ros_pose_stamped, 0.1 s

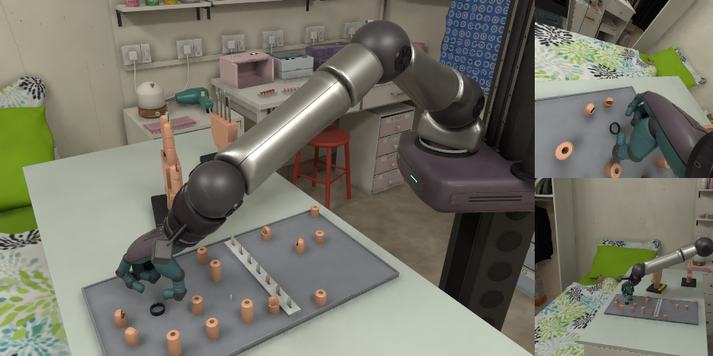R 667 382 38, 0 0 -100, 94 -34 0, 20, tips 17 23 106, 17 72 108, 6 44 74, -10 40 66, -21 39 60. Base. Camera 503 921 528, -3 -89 -46, -100 3 0
pose: {position: {x: 0.6666, y: 0.3820, z: 0.0381}, orientation: {x: -0.820, y: -0.572, z: 0.002, w: 0.000}}
gripper: {position: 0.0202}
thumb: {thumb_x: 0.0167, thumb_y: 0.0225, thumb_z: 0.1063}
index: {index_x: 0.0168, index_y: 0.0716, index_z: 0.1078}
middle: {middle_x: 0.0061, middle_y: 0.0437, middle_z: 0.0739}
ring: {ring_x: -0.0101, ring_y: 0.0404, ring_z: 0.0661}
little: {little_x: -0.0215, little_y: 0.0391, little_z: 0.0597}
base: {forward: 0.0000, left: 0.0000, turn_left: 0.000}

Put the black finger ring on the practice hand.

pose: {position: {x: 0.6670, y: 0.3824, z: 0.0297}, orientation: {x: -0.820, y: -0.572, z: -0.001, w: 0.001}}
gripper: {position: 0.0204}
thumb: {thumb_x: 0.0166, thumb_y: 0.0223, thumb_z: 0.1063}
index: {index_x: 0.0168, index_y: 0.0718, index_z: 0.1078}
middle: {middle_x: 0.0061, middle_y: 0.0437, middle_z: 0.0733}
ring: {ring_x: -0.0101, ring_y: 0.0405, ring_z: 0.0662}
little: {little_x: -0.0209, little_y: 0.0390, little_z: 0.0589}
